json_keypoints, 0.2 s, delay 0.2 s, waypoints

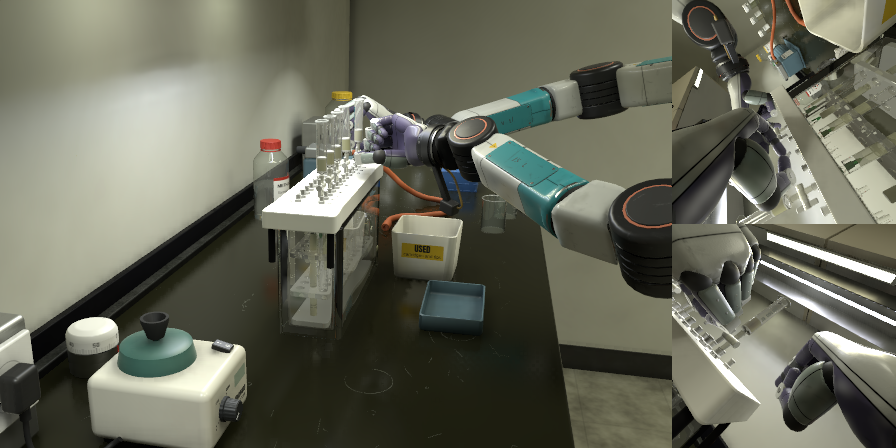R 776 -133 221, 82 37 -44, 31 34 88, 0, tips 22 45 80, 18 50 119, 6 37 87, -9 31 78, -20 32 71. L 721 -25 215, 99 12 -12, -12 99 -3, 0, tips 18 -40 103, 19 -54 103, 7 -32 73, -8 -29 66, -17 -30 59. Camera 496 1061 441, 21 -93 -29, -97 -23 1
{"right": {"points": [677.1, -177.0, 273.1, 772.5, -136.1, 211.9, 778.7, -129.2, 229.6], "thumb": [21.5, 44.8, 80.0], "index": [17.7, 49.7, 119.3], "middle": [6.0, 36.6, 86.8], "ring": [-8.9, 31.2, 77.9], "little": [-20.0, 32.1, 71.1]}, "left": {"points": [603.2, -39.7, 229.6, 720.2, -15.5, 214.5, 722.7, -35.4, 215.0], "thumb": [18.0, -40.1, 103.3], "index": [19.5, -54.4, 103.0], "middle": [6.6, -32.3, 73.1], "ring": [-7.8, -28.8, 66.4], "little": [-16.6, -30.4, 58.6]}}

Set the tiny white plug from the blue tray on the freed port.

{"right": {"points": [677.5, -178.6, 271.1, 772.7, -137.5, 209.9, 779.0, -130.6, 227.6], "thumb": [22.2, 45.4, 80.9], "index": [17.7, 48.8, 119.0], "middle": [6.5, 36.2, 87.5], "ring": [-9.0, 31.1, 77.5], "little": [-19.2, 32.0, 71.3]}, "left": {"points": [602.6, -41.1, 220.0, 720.4, -17.0, 214.4, 722.8, -36.9, 215.1], "thumb": [18.1, -42.2, 102.2], "index": [20.4, -50.9, 100.9], "middle": [6.6, -33.3, 75.1], "ring": [-8.8, -29.8, 66.4], "little": [-16.6, -31.4, 61.6]}}
